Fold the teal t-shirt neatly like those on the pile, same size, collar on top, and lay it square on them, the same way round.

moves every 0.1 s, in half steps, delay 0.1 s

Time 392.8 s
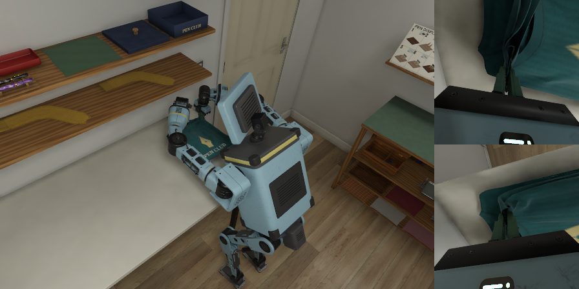C544 R504845659494600507569509428006e584797647 L472843628493600507568509428007e476796548

hold
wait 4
R497502503497502497500 L497504503497500497500
R493504506495502495500 L493506506495500495500
R490508509495500495500 L490508509495500495500
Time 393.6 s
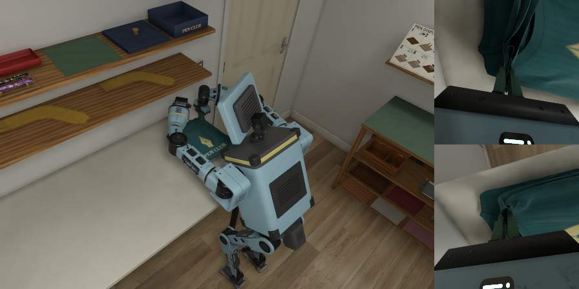C544 R504845659496600505568507427006e582797645 L471843629496600505569507428007e478797549

R490508509495500497500 L490506509495500497500
R492506508497500497500 L490506509495500497500
R491506506497500495500 L490506509495500497500
R490506509495500495500 L489506507495500497500
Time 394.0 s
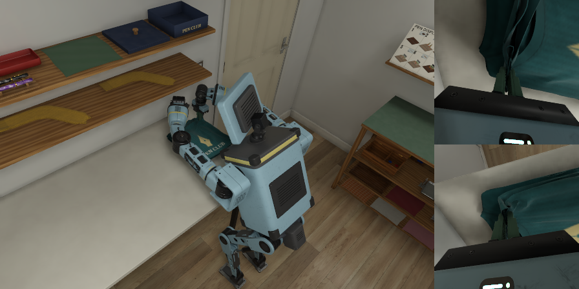C544 R502846661499600502569502427006e577798641 L469845630499600501569502427007e482798554

R490506509495500495500 L489506507497500497500
R490506509497502497500 L490506509497500495500
R491506506497502497500 L492506508495500497500
L495504505496500499500
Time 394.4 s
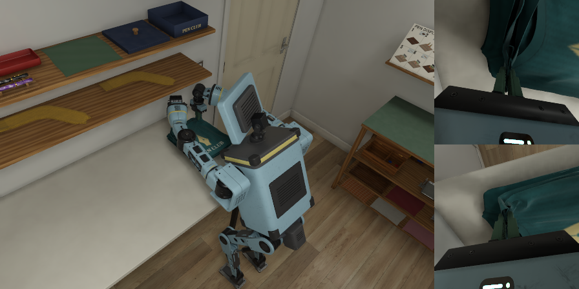C544 R500848663502600498568498427006e570798635 L467846632502600498569497427007e489798560

R499502502500500498500
hold
L500500498
hold
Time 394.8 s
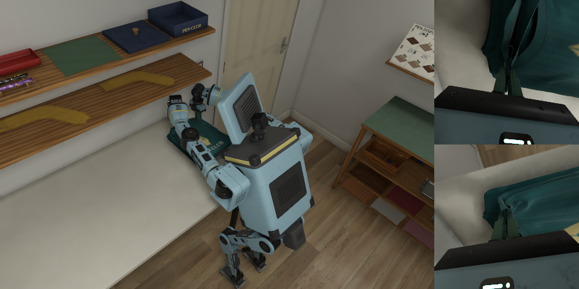C544 R499848663502600498568497427006e569799634 L467846632502600498569497427007e491798561

hold
hold
hold
R493502506503500503516 L494502508504502501515
R487504513506500507535 L486502518507502504533
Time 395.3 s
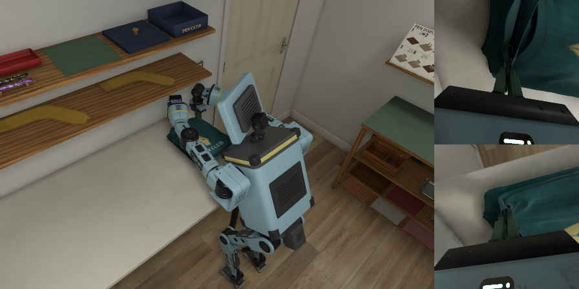C544 R499848664501600499568498427015e569799634 L466846633501600499568498427013e491799561

R482504519508500508500 L482502521508500508500
R480500519508500508526 L483500523509500510528
R480498519511500510500 L480498521511500510500
R480498519511500510500 L480496519510500508500
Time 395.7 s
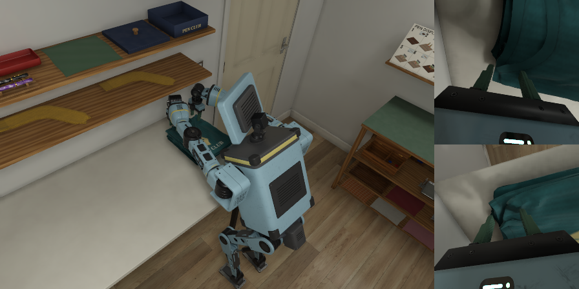C544 R495848668495600506568508427055e568799633 L462847637495600506568508427055e495799563

R487498515506500507500 L484498512505500505500
hold
L500500502500500502500
hold
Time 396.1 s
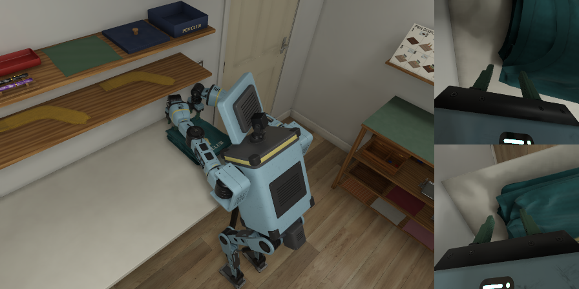C544 R493848670492599508568511428055e567799632 L461846639493599508568511427055e498799565

hold
R501486498502500501500 L502486500503500503500
R503472497507500504500 L503470497507500504500
R505464497508500506506 L502464491508500506506
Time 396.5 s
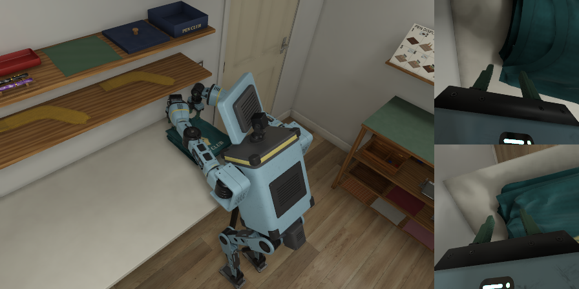C544 R493845669490599511568514428055e570797635 L461843639490599510568514428055e490797560

R512464489508500508500 L511464487508500506500
R518464481508500508513 L520466481510500508508
R528468471508500508500 L528468471510500508500e443472439
R535472463508500508507 L535470463510500508506e453466439
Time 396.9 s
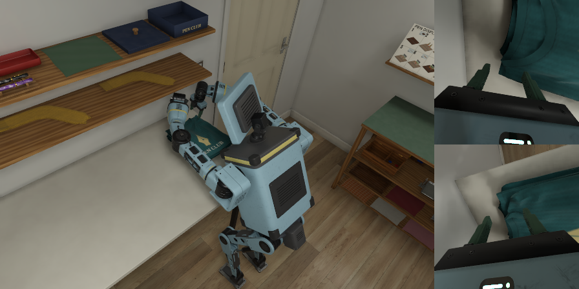C544 R497837665484597517567523429068e581793644 L465836635484597517566524429069e478792549

R538472462508500508500e557478534 L538472460508500506500e462476451
R537472465506500507507e547476524 L536474463505500503507e472484459
R535472465503500503500 L535472465505500503500e480480468
R535476463502500501506 L535476463502500501506
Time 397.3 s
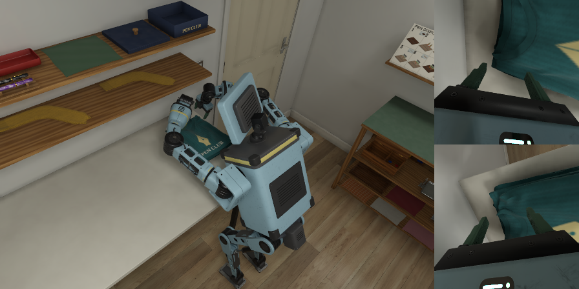C544 R505832657479595522565530430082e592788650 L472830626479595523565531431082e471787539

R535472463 L535472463
R535474463502500501507 L535474463500500502507
R535474465 L535474465502500501500
R535474465502500501505 L535472465502500501505
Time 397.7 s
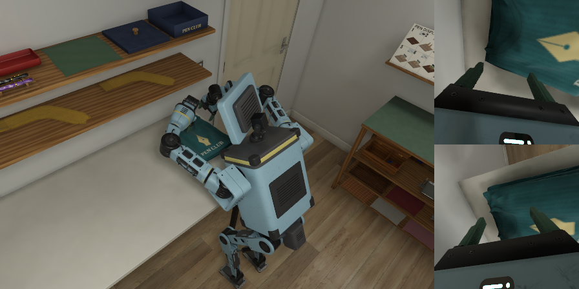C544 R513825649478594524565533431095e599784652 L480824618478594524565533432095e468784533

R533472466 L533472464
R533470466500500498503 L533470466498500500504e498478482
R533470466497500497500 L533470466497500497500e500474484
R533470466495500495504 L533470466495500495503
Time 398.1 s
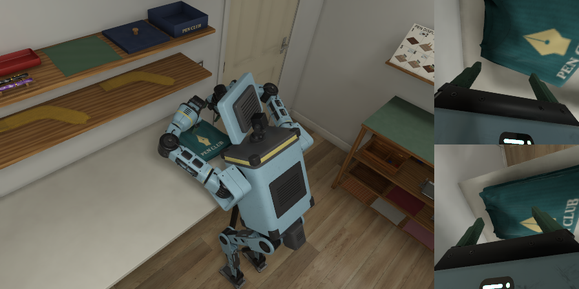C544 R520819641478594524565533431103e603781653 L487817611478594524565533432104e467779528

R533468466495500495500 L533468466495500495500
R533468466495500495503 L531466466495500495503
R533464466495500495500 L531464466495500495500
R532466468495500495500 L532464468495500495500
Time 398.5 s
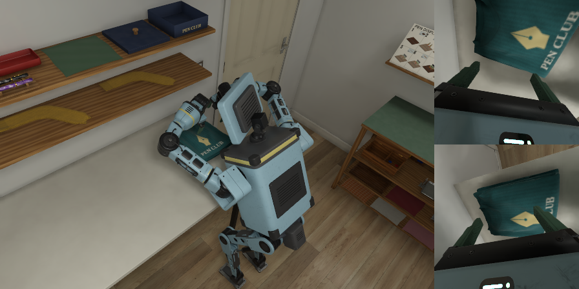C544 R527812634481596521566528430110e605777652 L494810603481596521566528430110e468775526

R520476479 L522476479
R508492492 L508492492498500499500
R500500500500500498500
hold
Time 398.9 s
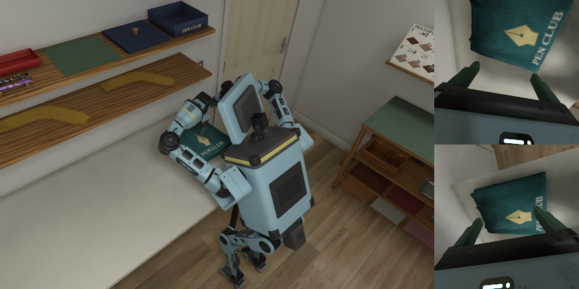C544 R530809631482596519566526430110e606775652 L497807600482597519566526430110e468774526

hold
hold
hold
hold
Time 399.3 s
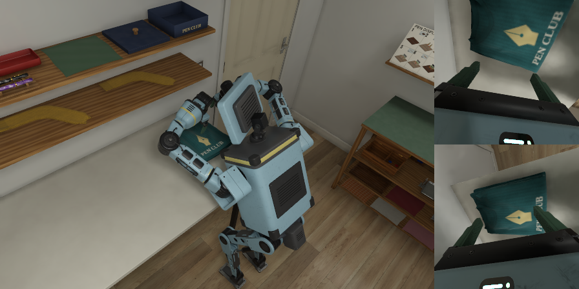C544 R530809631482597519566526430110e606775652 L497807600482597519566526430110e468774526

hold
hold
hold
hold
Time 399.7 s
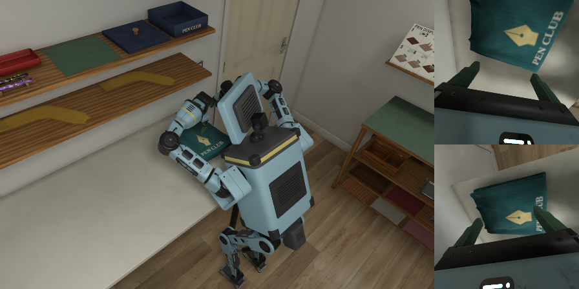C544 R530809631482597519566526430110e606775652 L497807600482597519566526430110e468774526

done
